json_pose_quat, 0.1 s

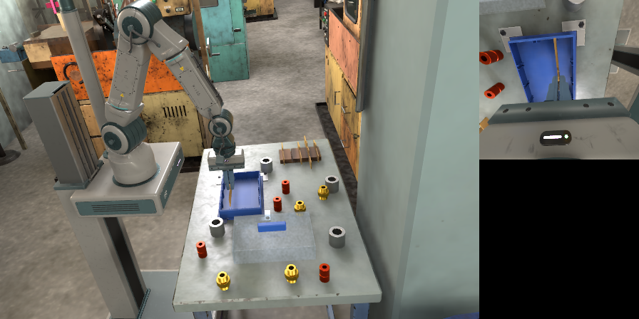R 392 -59 72, 0 -3 -100, -100 -7 0, 2. Base. Camera 598 -1079 796, -14 84 -52, 99 9 -11
{"arm": {"position": [0.392, -0.059, 0.072], "rotation": [0.009, 0.730, -0.683, 0.009], "gripper": 0.002}, "base": [0.000, 0.000, 0.000]}

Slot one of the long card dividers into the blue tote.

{"arm": {"position": [0.391, -0.060, 0.068], "gripper": 0.000}}
